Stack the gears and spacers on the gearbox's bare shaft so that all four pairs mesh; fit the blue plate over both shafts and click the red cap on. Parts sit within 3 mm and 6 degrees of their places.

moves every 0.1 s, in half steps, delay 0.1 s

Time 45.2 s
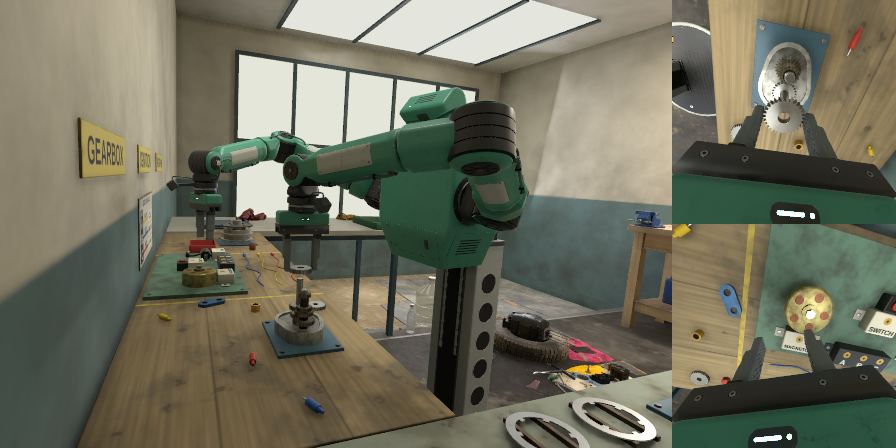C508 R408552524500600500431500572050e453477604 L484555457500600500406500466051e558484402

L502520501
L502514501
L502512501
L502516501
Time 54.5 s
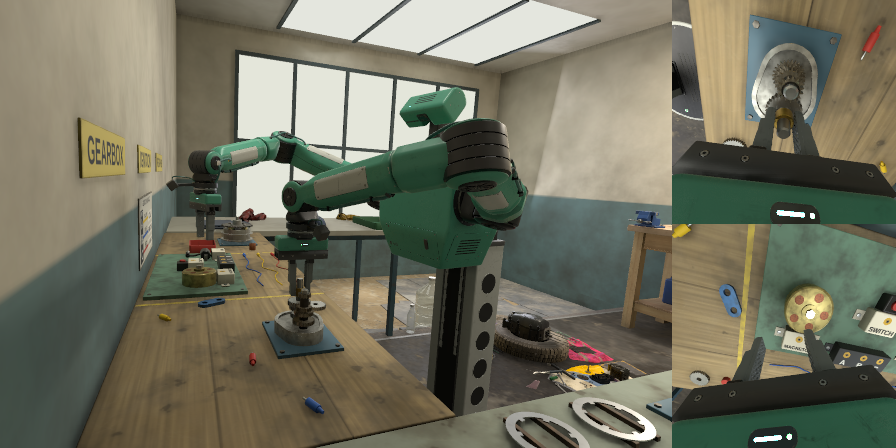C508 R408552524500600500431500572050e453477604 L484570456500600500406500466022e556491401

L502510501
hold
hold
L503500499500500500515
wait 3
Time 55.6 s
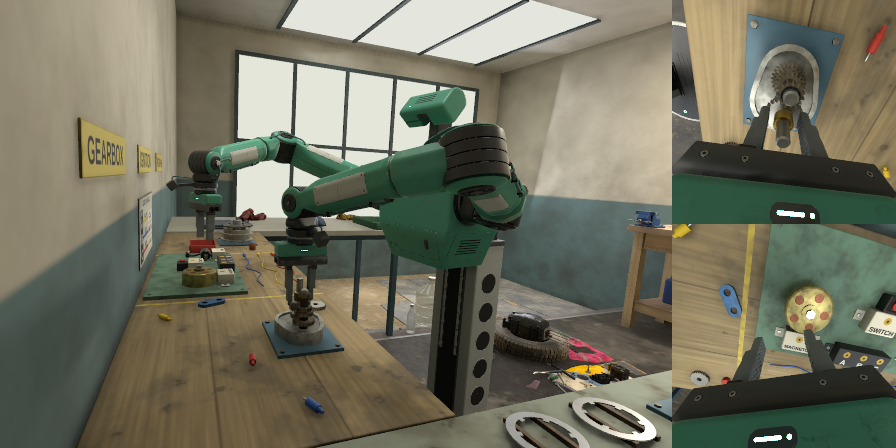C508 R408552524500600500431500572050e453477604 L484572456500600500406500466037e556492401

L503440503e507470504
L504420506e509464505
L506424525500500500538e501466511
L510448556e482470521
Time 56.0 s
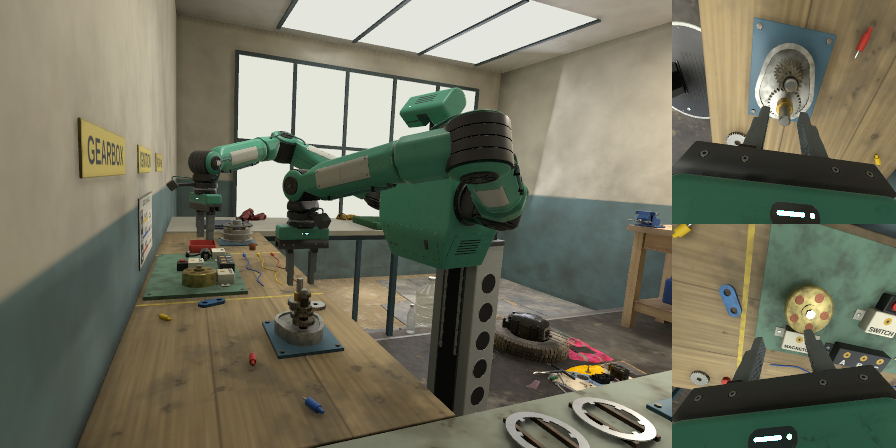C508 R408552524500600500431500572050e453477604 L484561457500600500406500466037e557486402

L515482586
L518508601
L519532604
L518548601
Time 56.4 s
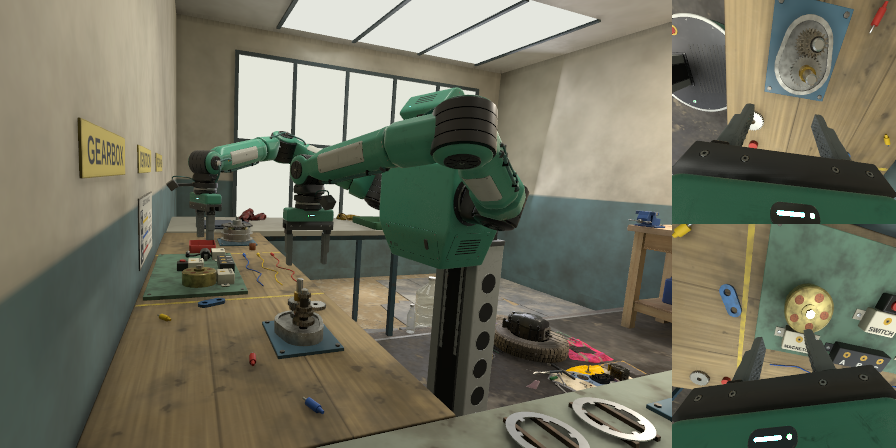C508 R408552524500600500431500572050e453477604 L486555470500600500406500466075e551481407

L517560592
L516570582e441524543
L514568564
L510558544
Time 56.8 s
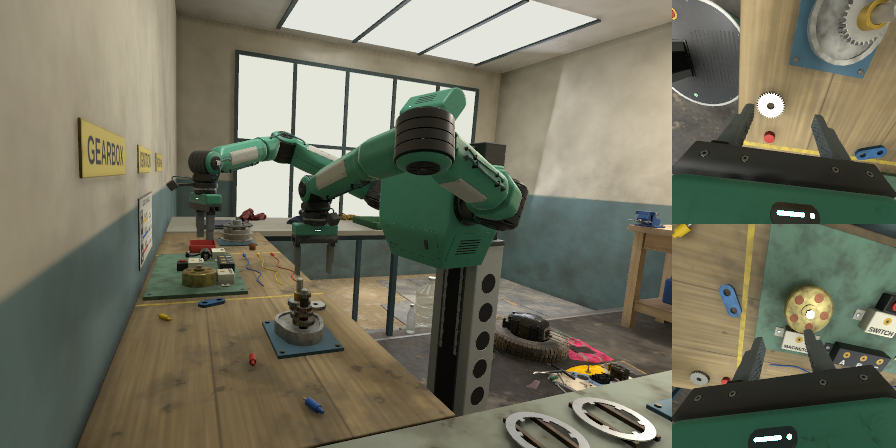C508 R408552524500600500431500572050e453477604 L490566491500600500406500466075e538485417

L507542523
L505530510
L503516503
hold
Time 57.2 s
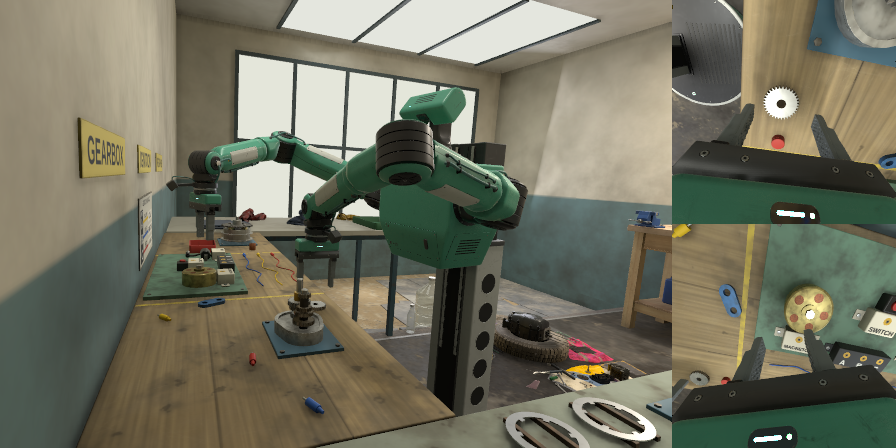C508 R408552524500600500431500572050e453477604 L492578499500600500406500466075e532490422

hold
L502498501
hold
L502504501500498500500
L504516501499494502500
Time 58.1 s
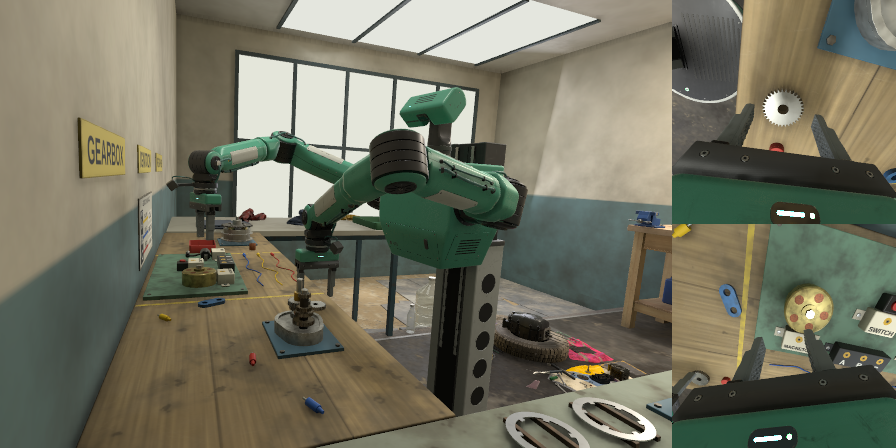C508 R408552524500600500431500572050e453477604 L492586501500600500408500460075e530494423

L504524501
L503516499
L503510499
hold
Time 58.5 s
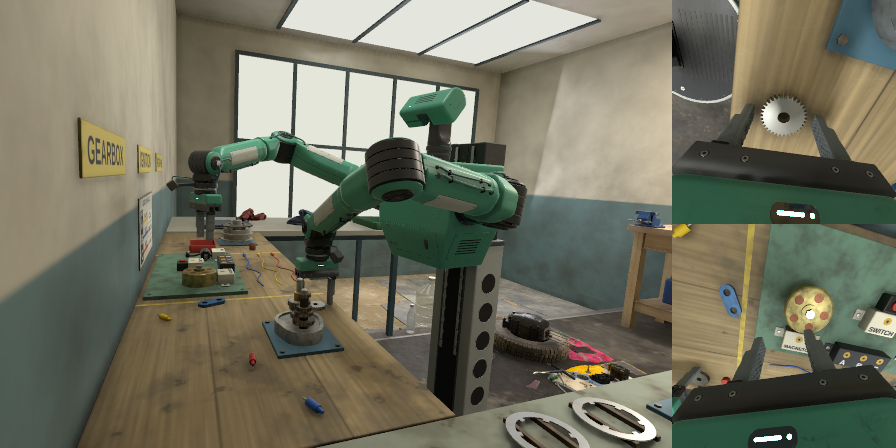C508 R408552524500600500431500572050e453477604 L492591501500600500409500458075e528497424

hold
L502498501500500500460
L502498501500500500460
L502498501500500500460
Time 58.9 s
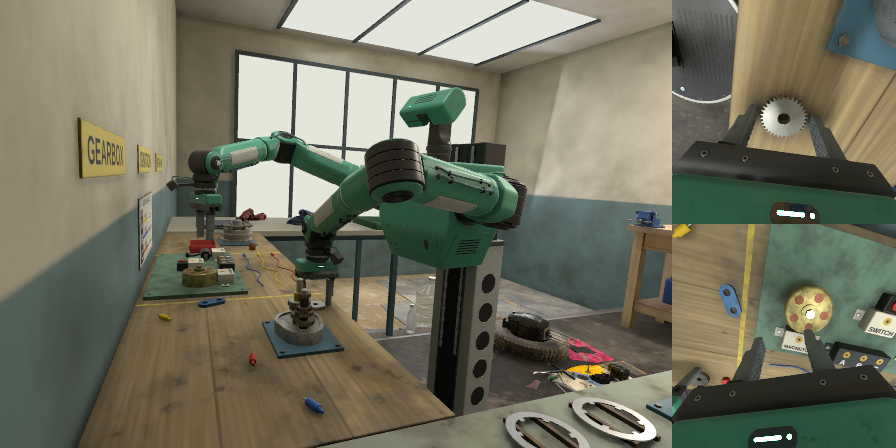C508 R408552524500600500431500572050e453477604 L492592501500600500409500458059e528498424

L503498499502500501490
L503498499502500501490
L503498499500500500490
hold
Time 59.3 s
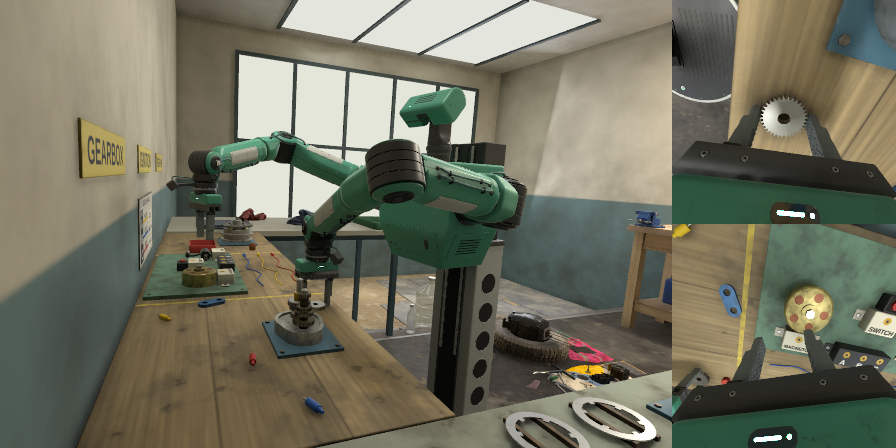C508 R408552524500600500431500572050e453477604 L492592501500600501409500458058e529498423

hold
R505500498
R511508487
R517518474 L502496501
R526534454 L502480501
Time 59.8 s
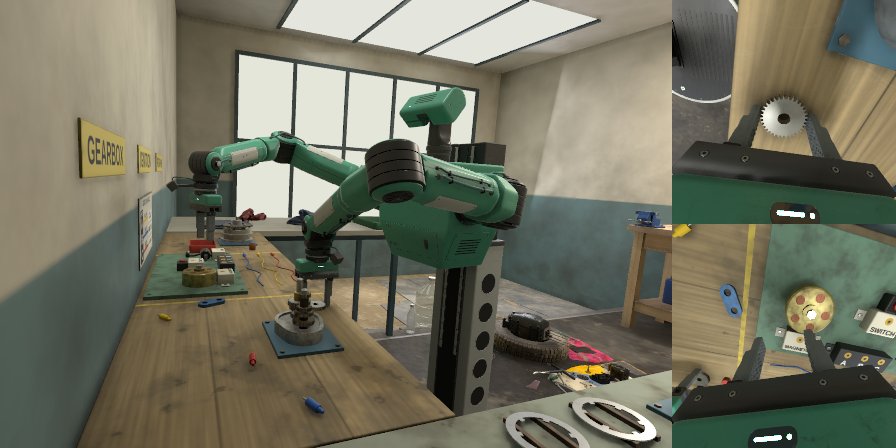C508 R409553523500600500431500572050e453478603 L492592501500600500409500458058e528498423

R535546440 L503456499e510470497
R540554433 L503428492
R540558433 L501410485
R536560438 L496406467500504500500
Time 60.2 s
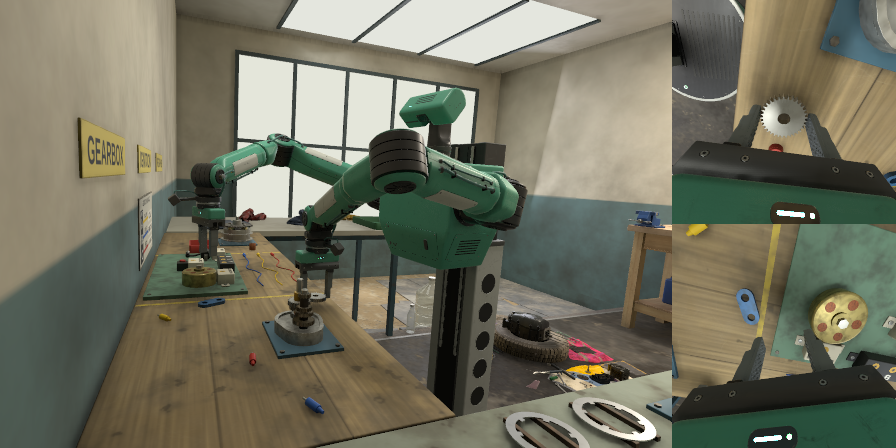C508 R415563511500600500431500572050e452481594 L492583500500600500409500458058e531492423

R531558447e497526442 L493414445
R522548461 L489426427500504500500
R517536476 L488436418500504500500
R511522487 L486446411500506500500
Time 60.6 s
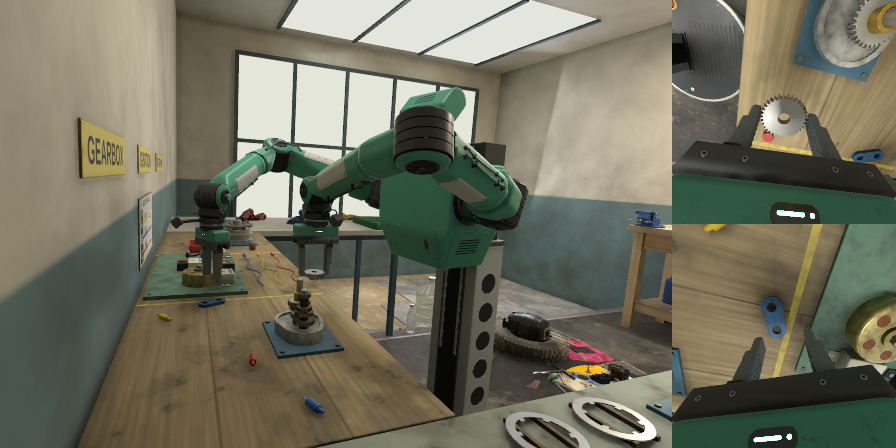C508 R421575500500600500431500572050e451486582 L490565489500600500408500461058e541484415

R507514492 L485454408
L485468408500504500500e547498467
L486478413500504500500
L490488429
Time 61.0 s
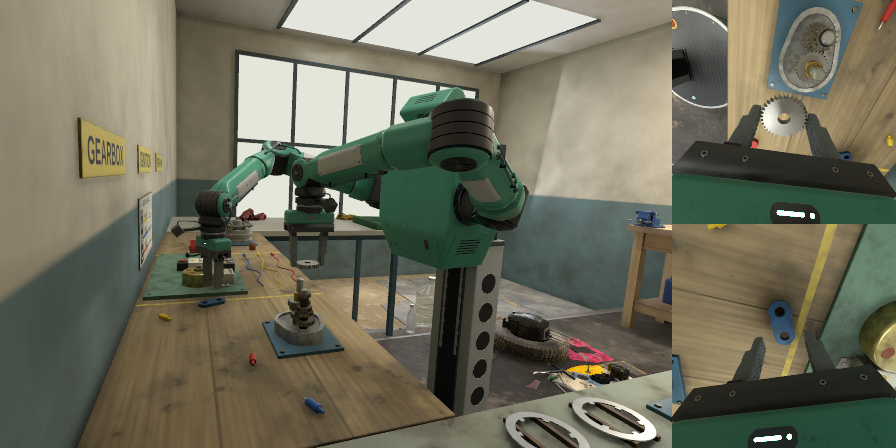C508 R422579497500600500431500572050e450488580 L486556470500600501407500464058e553482406

L494498449
L496502469498502499500
L496502480
hold
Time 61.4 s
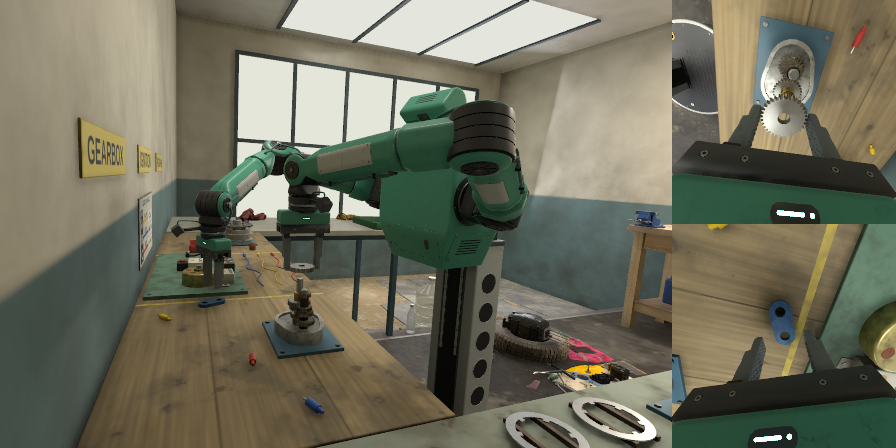C508 R422579497500600500431500572050e450488580 L484555458500600501406500465058e558484402

L503498499499500502500
hold
hold
hold
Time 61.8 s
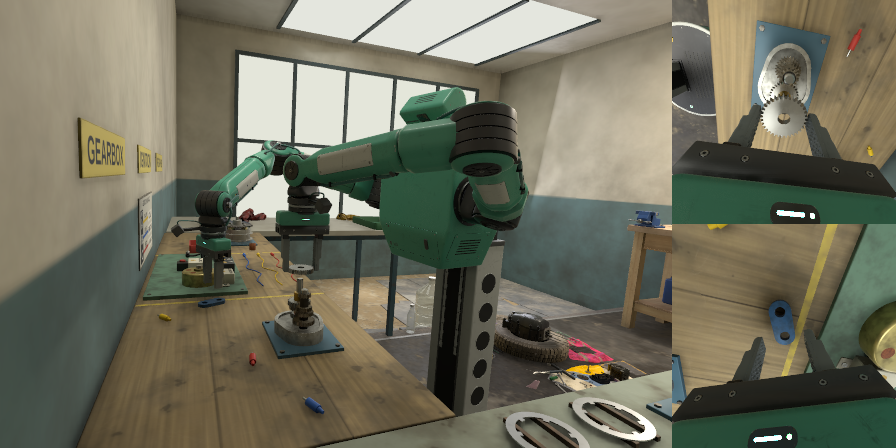C508 R422579497500600500431500572050e450488580 L484555456500600500406500466058e559484402

hold
L501498504
hold
hold
hold
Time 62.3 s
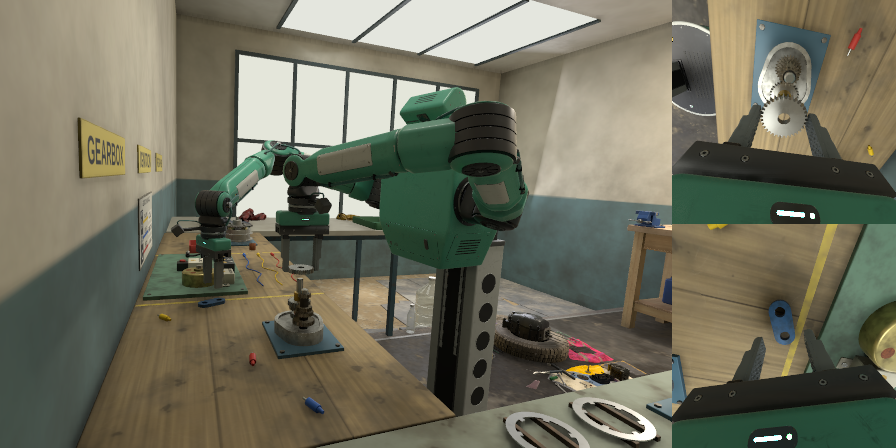C508 R422579497500600500431500572050e450488580 L484556457500600500406500466058e558484402

L502506501
L502516501
L502518501
L502514501
L502512501
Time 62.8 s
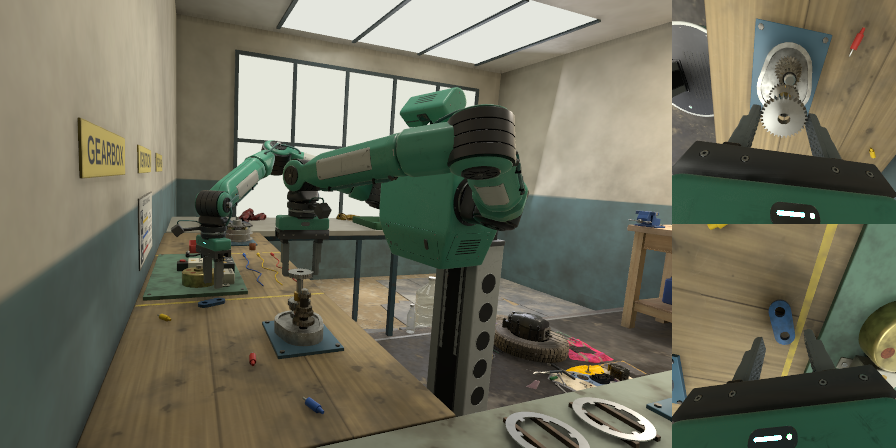C508 R422579497500600500431500572050e450488580 L484558456500600500406500466058e558486402

L502512501
L502516501
L502520501
L502520501
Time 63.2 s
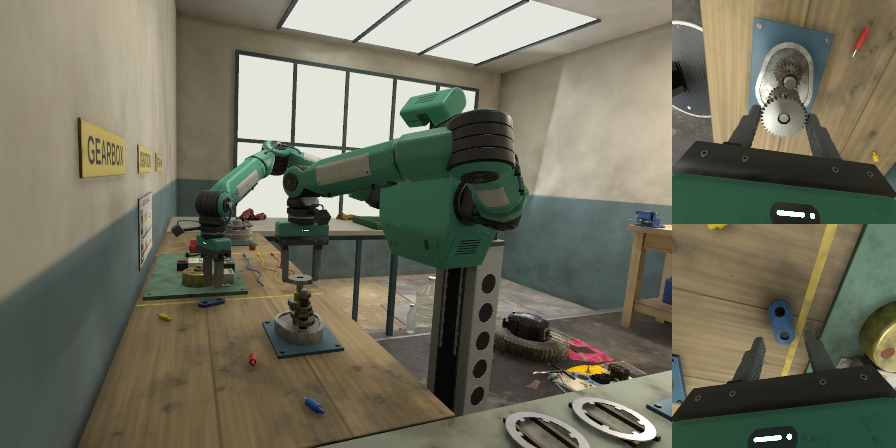C508 R422579497500600500431500572050e450488580 L484561456500600500406500466058e557487401

L502518501
L502514501
L502512501e492502504
hold
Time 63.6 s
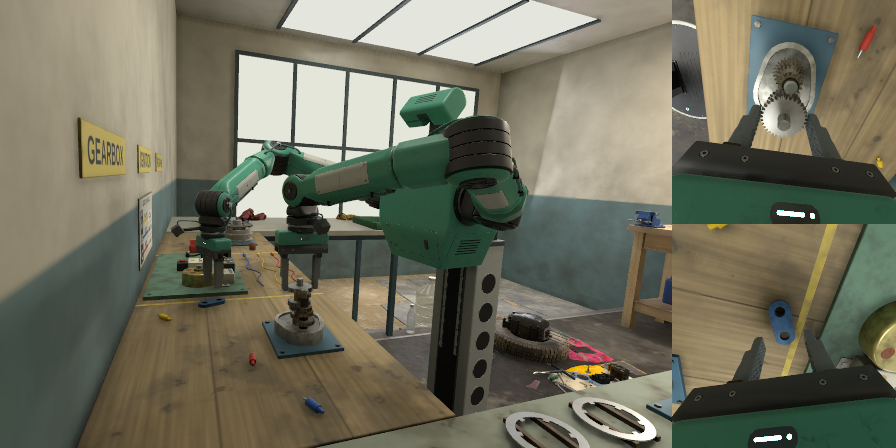C508 R422579497500600500431500572050e450488580 L484566456500600500406500466058e557490401

hold
hold
L502500501500500500513
hold
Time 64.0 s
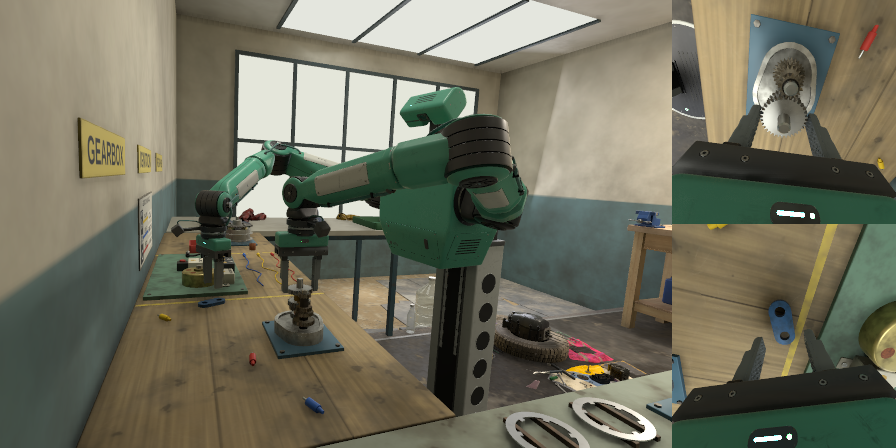C508 R422579497500600500431500572050e450488580 L484567456500600500406500466058e556489401

hold
R502498501
R502508501 L501488503
R501528498 L501470503
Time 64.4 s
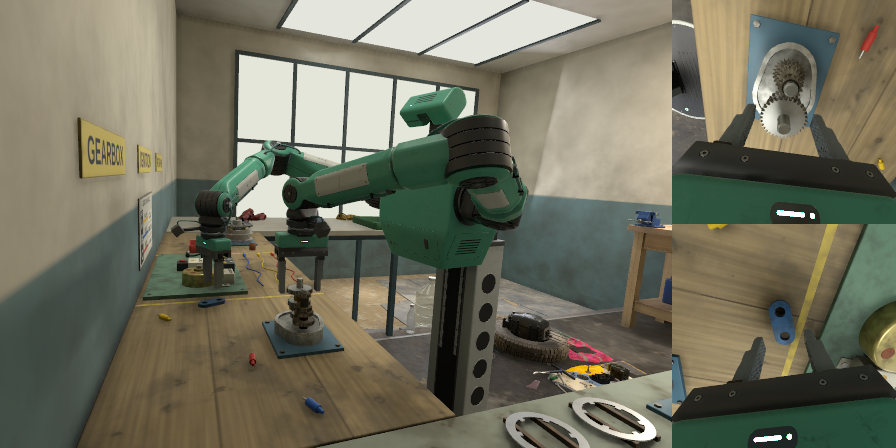C508 R422579497500600500431500572050e450488580 L484567456500600500406500466071e556489401

R501542496 L505452498
R501546498 L511438491
R500538500 L527438476
R502528501 L547446455
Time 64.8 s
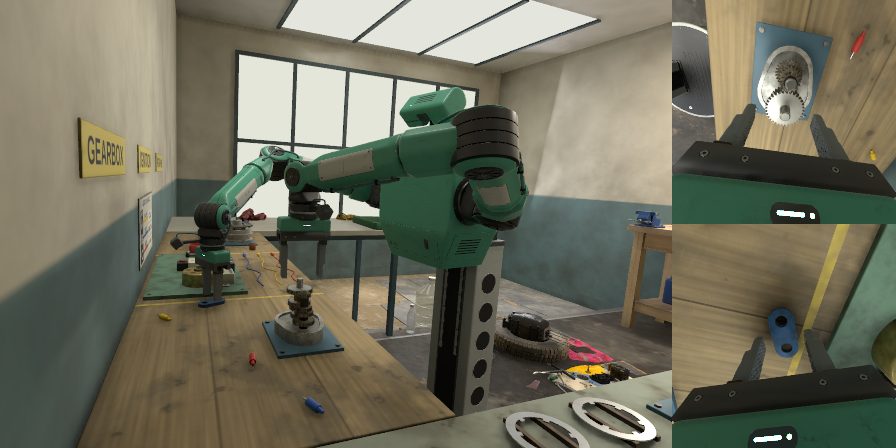C508 R422587496500600500431500572050e450493578 L484559456500600500406500466071e559485401

R502514501499498502460 L566464438e581494466
R504506501499498502460 L573478430e590502465
R502500501500500500462 L575486430e591510468
L575492430e592516472
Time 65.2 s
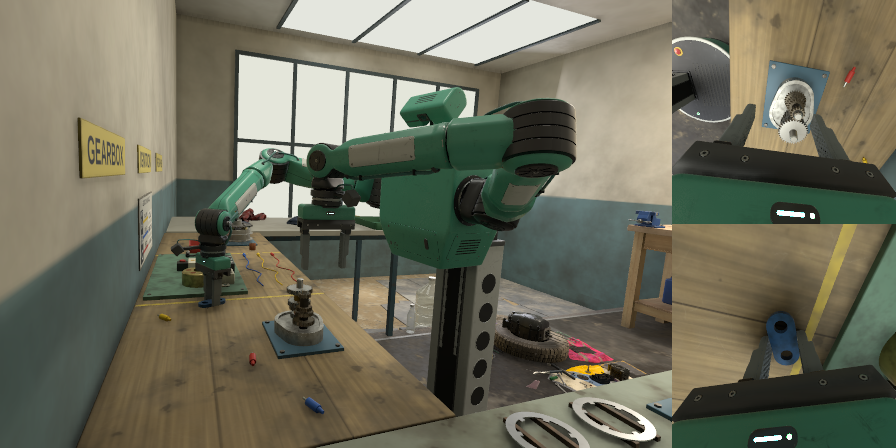C508 R422591496499600500430500572033e449495577 L496550443499600500406499466071e576484394

L573498430
R501500503 L573502430
L573502430
L573504430
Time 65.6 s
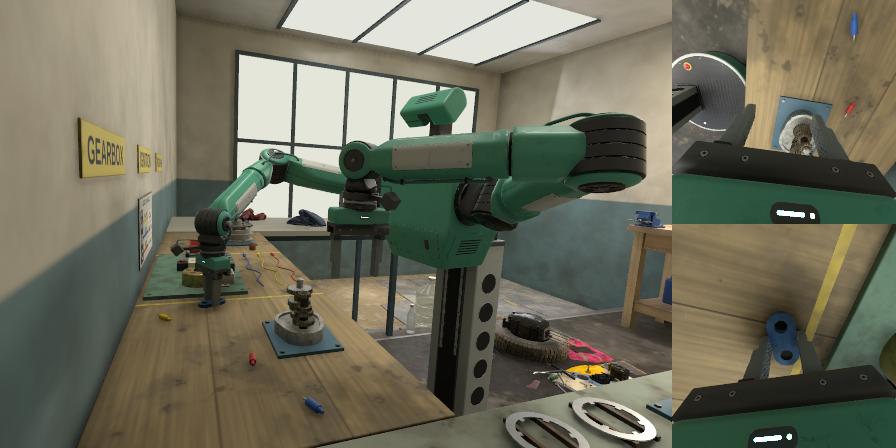C508 R422591496500600500430500572033e449496577 L514550425499600500406500466071e597488388

R501490503 L572506432e588528496
R501470503 L568506437
R510446495500494500500 L559504446
R527426484500486500500 L543504460
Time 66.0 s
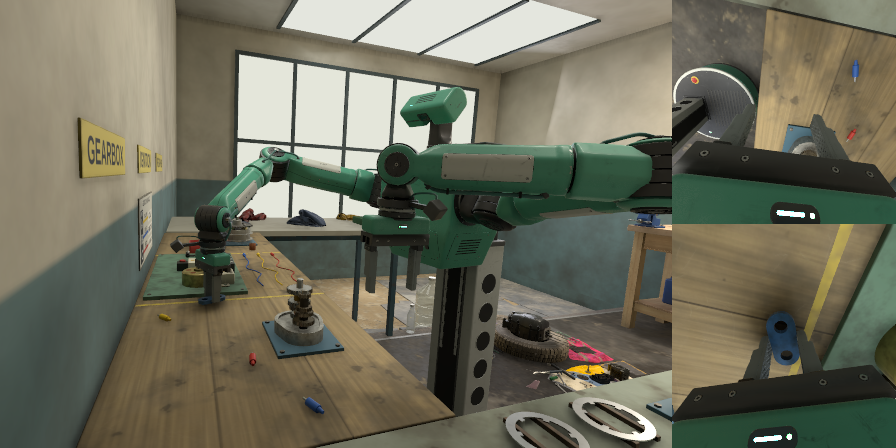C508 R422588496500600500430500572033e450494578 L528551410499600500406500466071e618495387

R541422474500476500500 L530502474
R548432470500470500500 L518502483
R552446465500466500500e513474475 L511500491
R555452462500464500500e514476471
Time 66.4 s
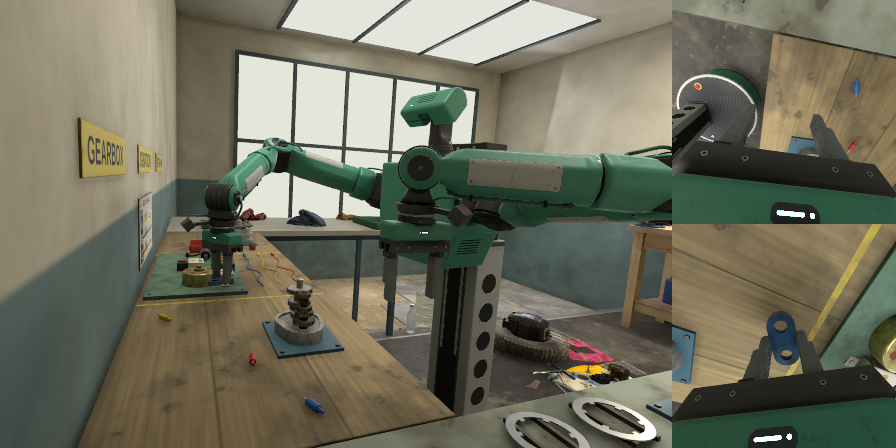C508 R431573490500600500418499557033e452486577 L534552404500600500406500466071e626500388

R560458459500464500500e514482467
R562460460500466500500e514484467
R562466460500466500500e514488465
R563468458498464499500e515490463
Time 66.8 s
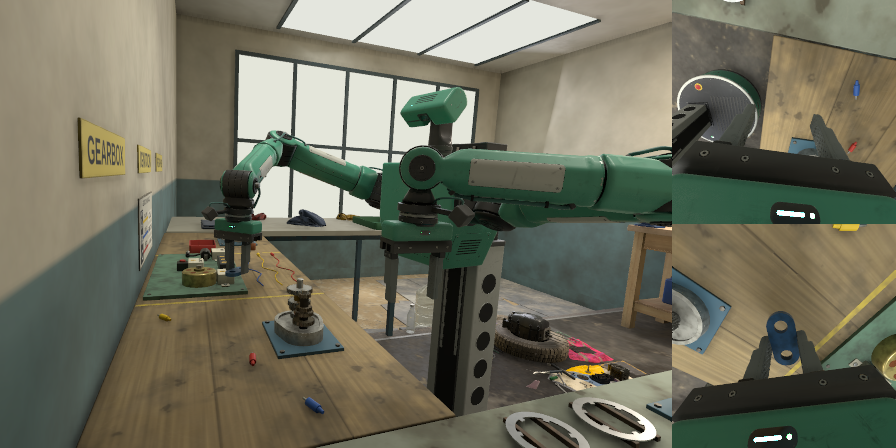C508 R444564481499600500406499534033e455481571 L535552404500600500406500466071e627500388

R563470458499464497500
R565472457500466500500
R565476457500466500500
R565480457500464500500
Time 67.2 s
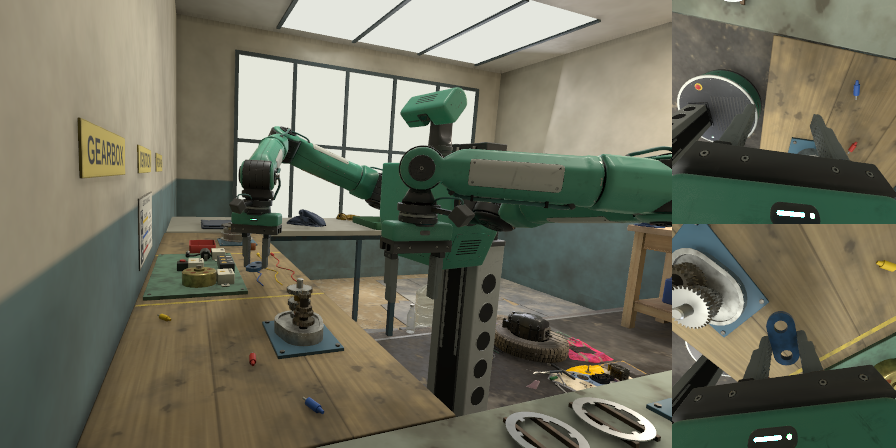C508 R456559472500600500401500511033e458479563 L534552404500600500406500466071e627500388

R565482457500464500500
R566484455500466500500
R569488454498466499500
R569492454498468499500
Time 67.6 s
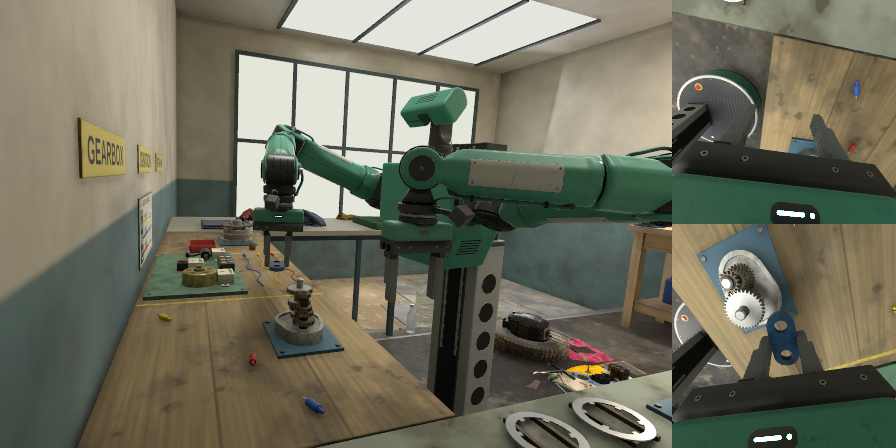C508 R472555461500600500402500482033e462478553 L535552404500600500406500466071e627500388

R562496460500476500500e528504448
R549500468500486500500e526502456
R535502478500492500500
R524502487
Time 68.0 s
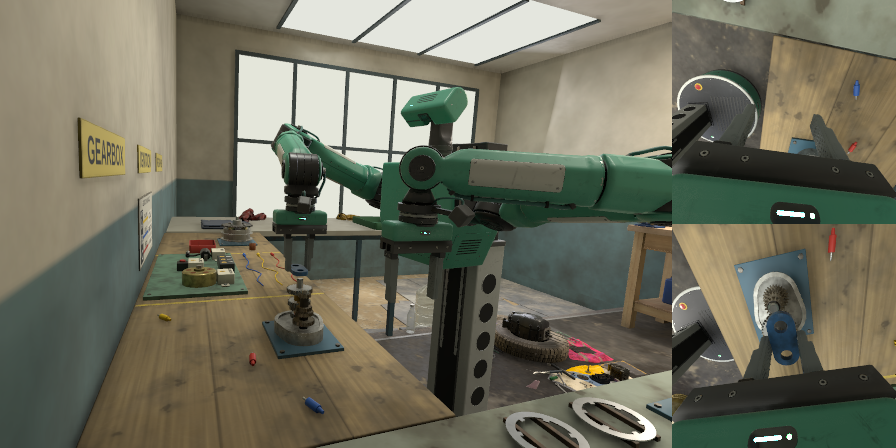C508 R483555453500600501406500467033e468479543 L535552404500600500406500466071e627500388

R513500494498500499500
hold
R501498503
hold
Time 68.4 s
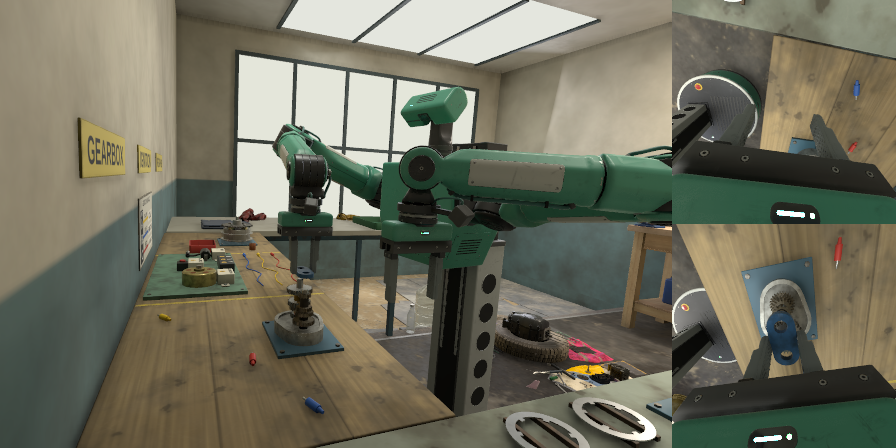C508 R486555450500600500406500466033e469479541 L534552404500600500406500466071e627500388

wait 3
R501498504
hold
R499496504
hold
hold
R501508503
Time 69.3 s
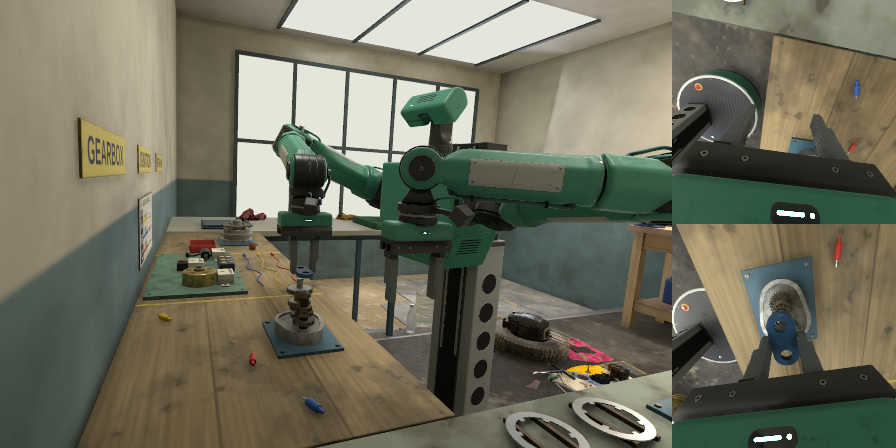C508 R486555450500600500406500466033e469479541 L535552404500600500406500466071e627500388

R501516503
R501518503
R501514503
R501512503
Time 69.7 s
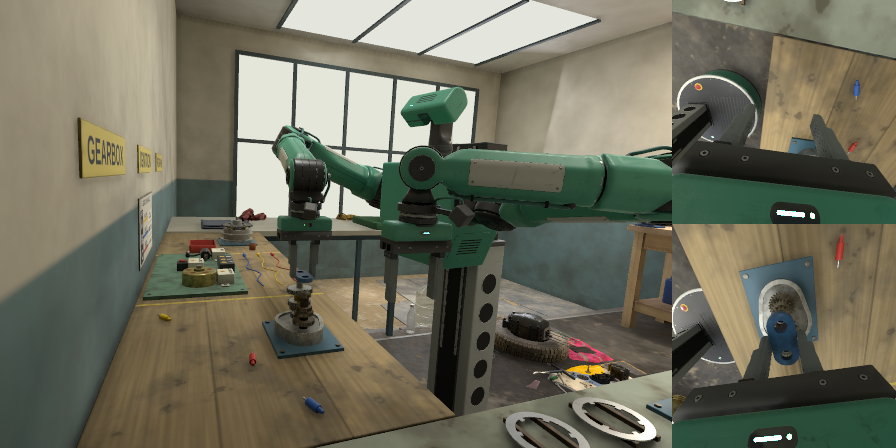C508 R486558450500600500406500466033e469481540 L534552404500600500406500466071e627500388

R501510503
R501514503
R501518504
R501518504
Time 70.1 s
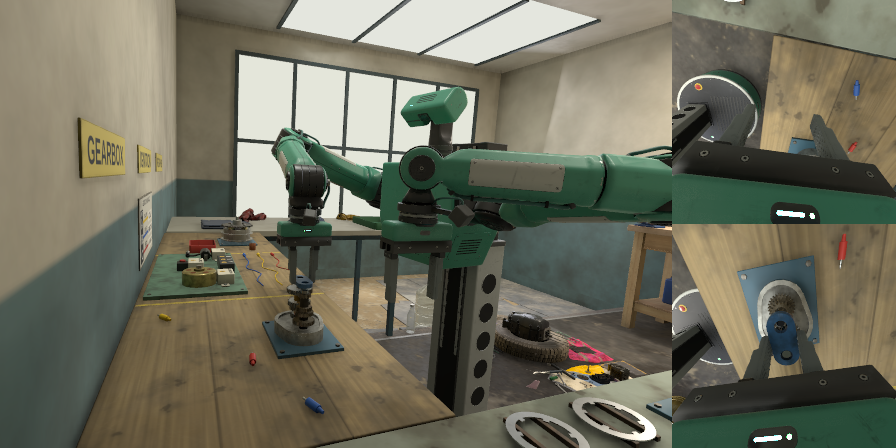C508 R486561450500600500406500466033e468482540 L535552404500600500406500466071e627500388

R501512503
R501506503
hold
hold
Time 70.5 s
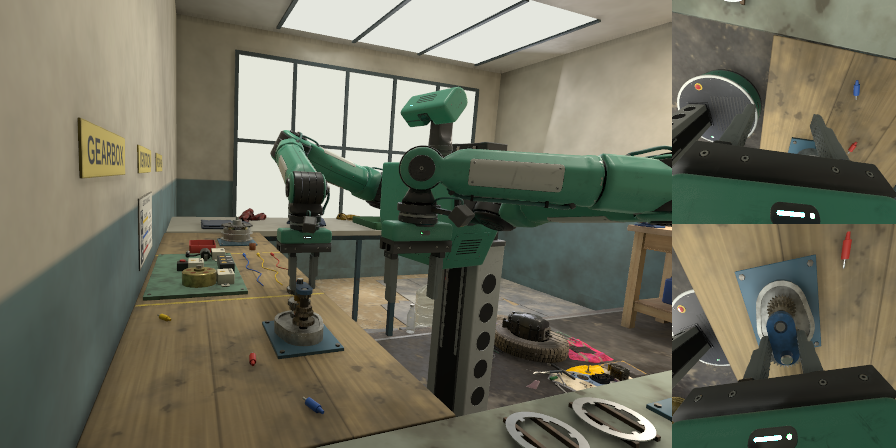C508 R486564450500600500406500466033e468484540 L534552404500600500406500466071e627500388

R501500503500500500513
hold
hold
hold
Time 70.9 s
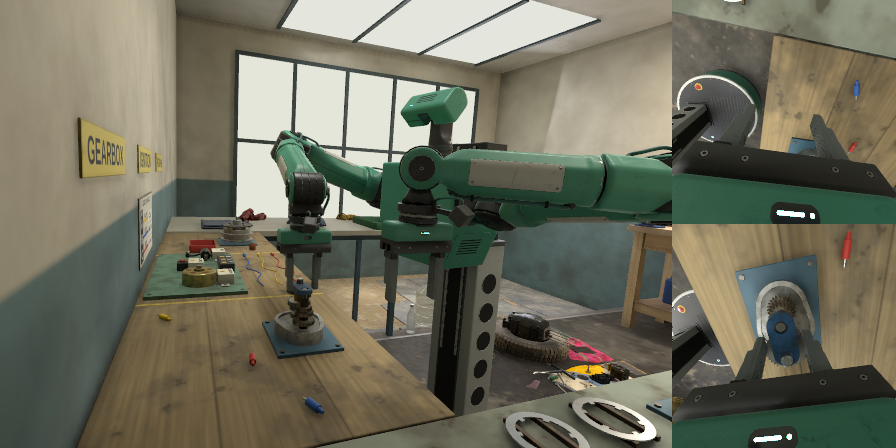C508 R486565450500600500406500466046e468484540 L534552404500600500406500466071e627500388

R501488504
R501470504
R500452513
R500442530
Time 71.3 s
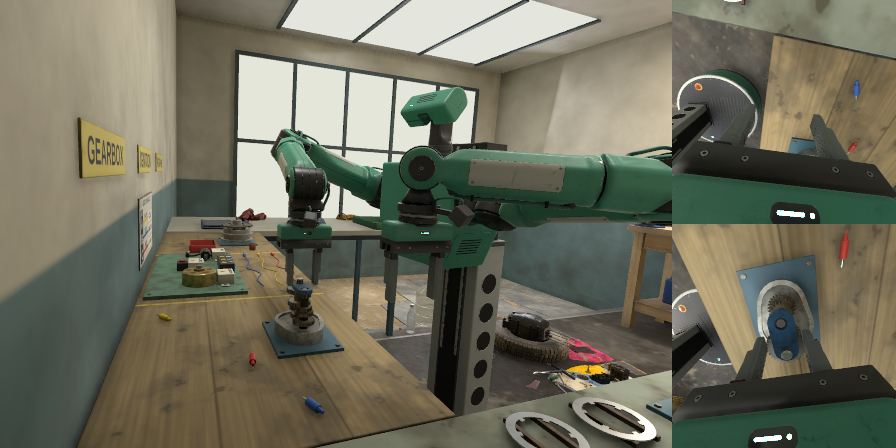C508 R486561451500600500406500466046e468483540 L534552404500600500406500466071e627500388

R498448556500500500496
R497466583e477464566
R495484600
R496498604
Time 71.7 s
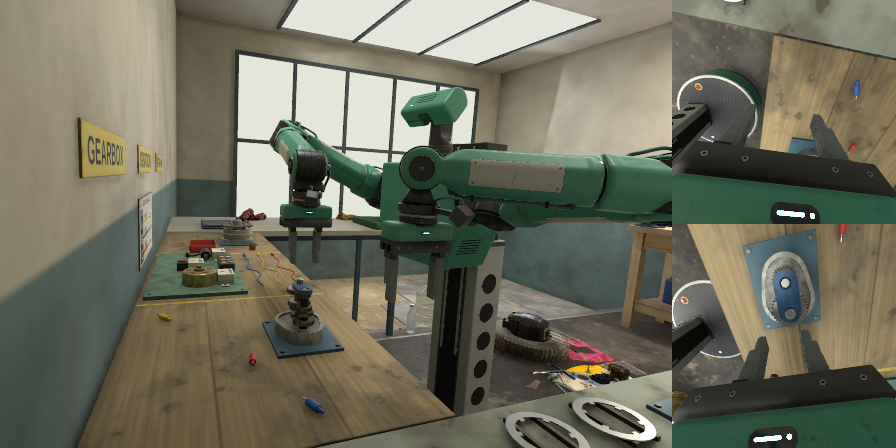C508 R486552461500600500406500466042e465475551 L535552404500600500406500466071e627500388

R497512602
R497524602
R495532600
R497538596e480506571
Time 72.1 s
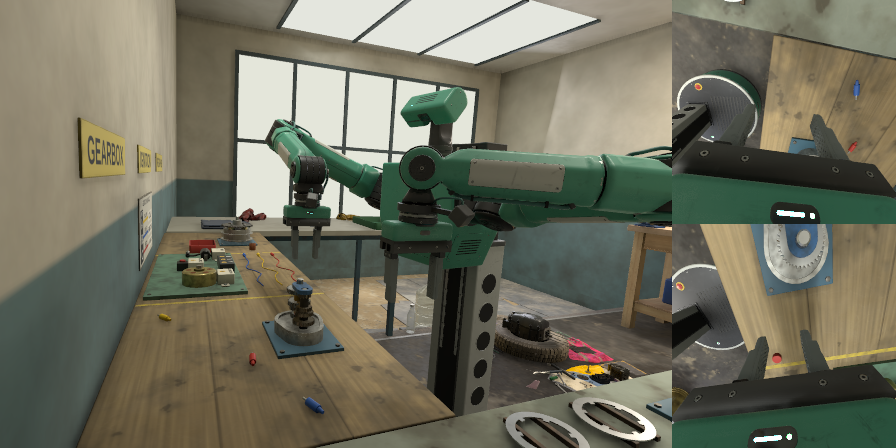C508 R484555486500600500406499466042e459472569 L535552404500600500406500466071e627500388

R496544592e484508566
R497550590
R497556583
R498560575
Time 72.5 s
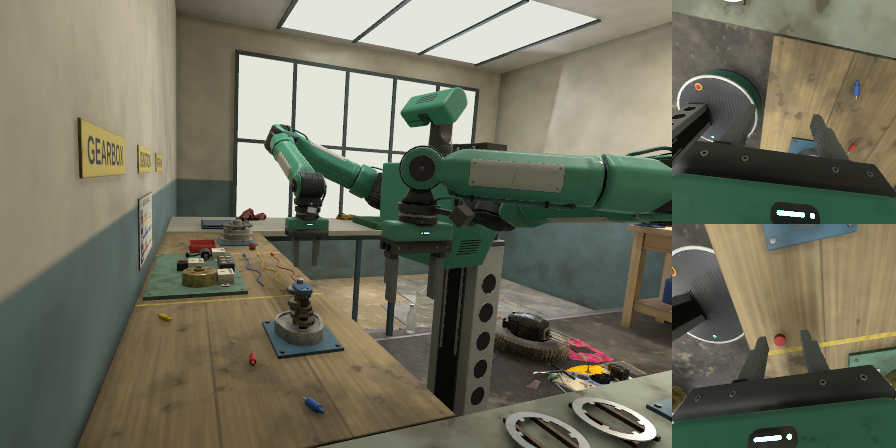C508 R483566505500600500406499466042e455474585 L535552404500600500406500466071e627500388

R498556561
R500544544
R500532530
R500522517e496508505
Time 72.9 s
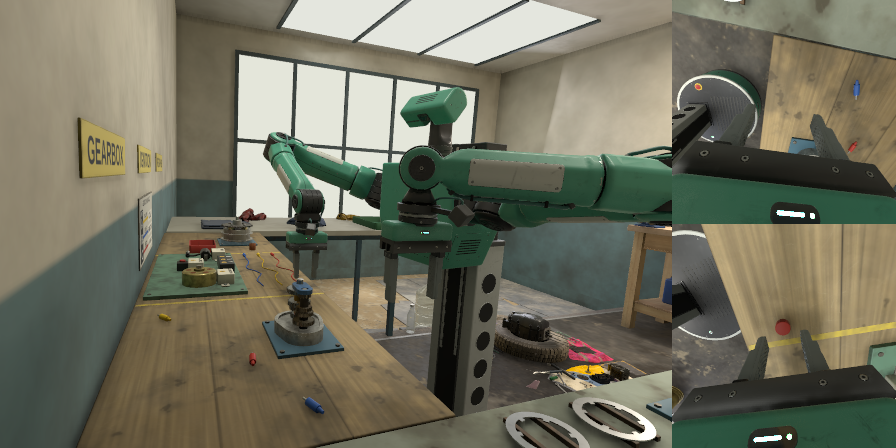C508 R483576516500600500406500466042e452480594 L534552404500600500406500466071e627500388

R501512511
hold
hold
hold
R501518503
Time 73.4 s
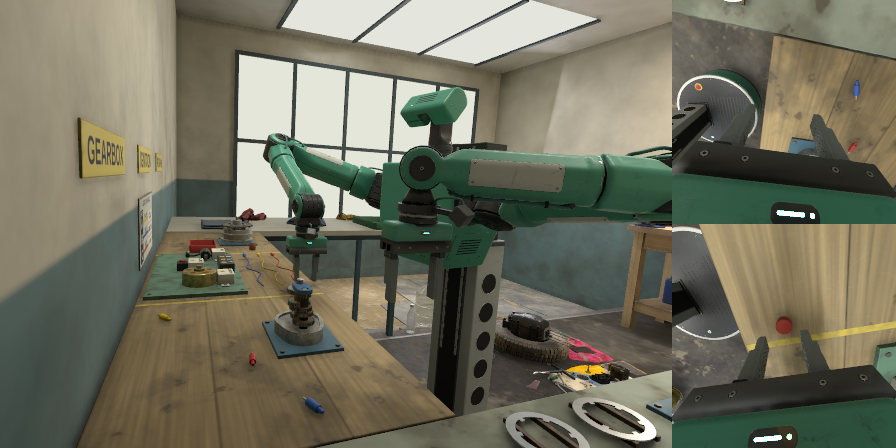C508 R483579518500600500406500466042e452481595 L535552404500600500406500466071e627500388

R501538503
R499546502
R499542502
R501532503
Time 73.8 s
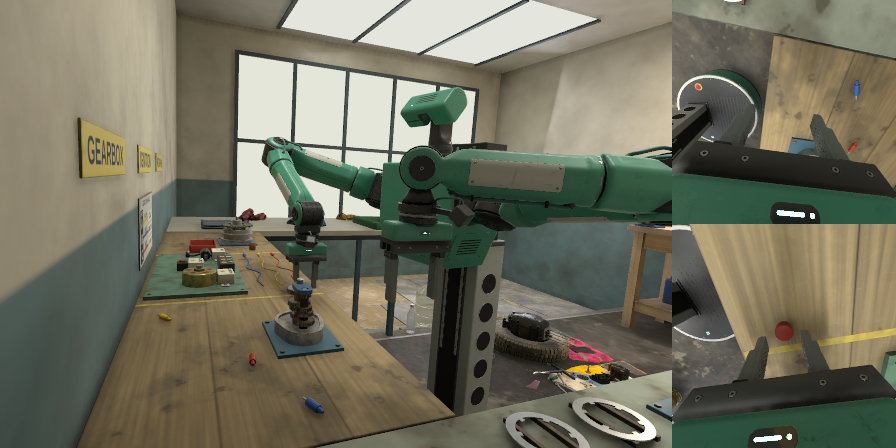C508 R483586518500600500406500466042e450485593 L534552404500600500406500466071e627500388

R501522503
R501510503
hold
hold
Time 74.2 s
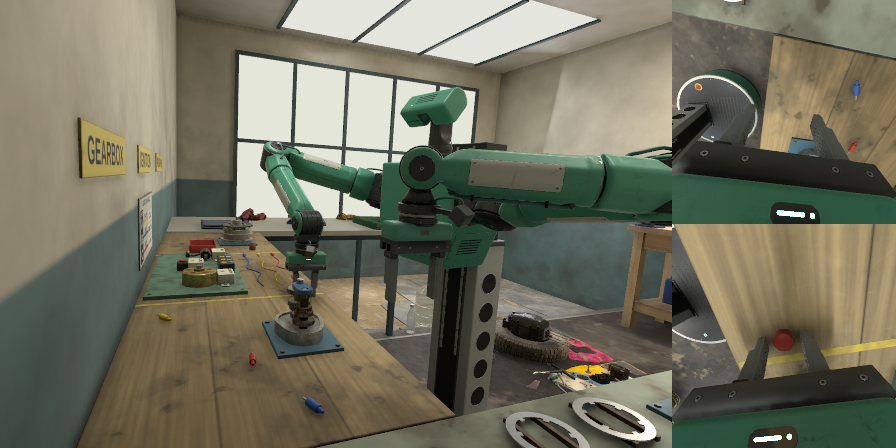C508 R483591518500600500406500466042e449488591 L535552404500600500406500466071e627500388

R499498502500500500460
R499498502500500500460
R501500503500500500469
hold
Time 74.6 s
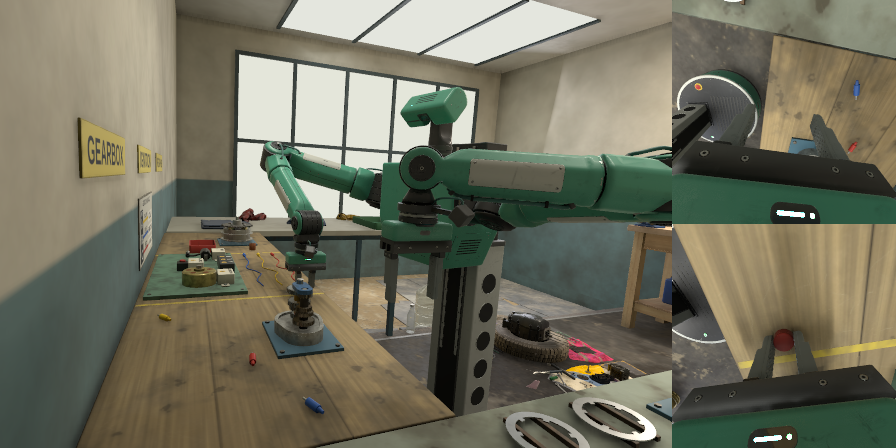C508 R483591518500600500406500466025e449488591 L535552404500600500406500466071e627500388

R501496503
R502480501e503486503
R501460496e506474506
R501436479e511462498
R502422458e513460481
